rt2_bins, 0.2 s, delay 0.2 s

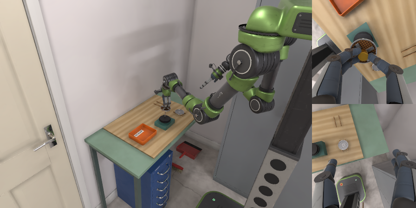R 443 -342 1134, 50 -17 -85, -20 -98 8, 126, tips 0 -75 146, 12 74 147, -12 74 147. L 610 -49 1028, 0 0 -100, 80 -60 0, 16, tips 0 17 145, 12 -15 146, -12 -16 146. Base. Camera -57 962 1795, 50 -68 -53, -80 -60 2

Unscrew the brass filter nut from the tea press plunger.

0 128 128 128 128 128 128 0 128 128 128 128 128 128 128 128 128 127 128 128 129 129 45 210 128 131 128 128 126 128 128 126 128 128 128 128
